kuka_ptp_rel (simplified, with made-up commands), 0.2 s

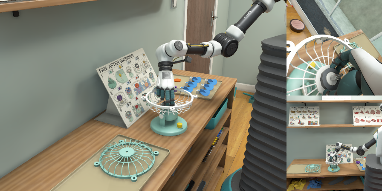R joints 35 16 65 44 -80 -56, 575 -277 124, 0 0 -100, 65 76 0, 48, tips 15 12 124, 24 75 126, 6 75 125, -10 40 66, -21 39 59. Torso joints 455. Base. Camera 1295 485 627, -55 -73 -41, -79 61 -2

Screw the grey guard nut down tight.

PTP_REL {A1 -0.03, A2 0.03, A3 0.05, A4 0.03, A5 -0.01, A6 0.01}
GRIP(29.7)
SET_thumb({thumb_x 1.9, thumb_y 26.7, thumb_z -5.0})
SET_index({index_x -0.9, index_y -11.4, index_z -1.9})
SET_middle({middle_x 0.0, middle_y -12.1, middle_z -2.8})
SET_ring({ring_x 0.0, ring_y 0.0, ring_z -3.0})
SET_little({little_x 0.2, little_y -0.1, little_z -3.0})
